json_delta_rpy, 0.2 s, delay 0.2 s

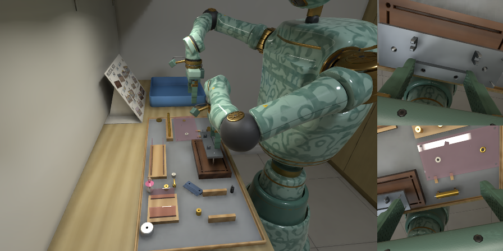R 401 -189 210, 0 0 -100, 1 -100 0, 110. L 331 -1 99, -4 3 -100, -2 -100 -2, 70. Base. Camera 528 703 570, -11 -86 -49, -99 11 3

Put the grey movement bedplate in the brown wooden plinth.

{"left": {"position": {"x": -0.2, "y": -0.2, "z": -5.2}, "grip": 0.53}}
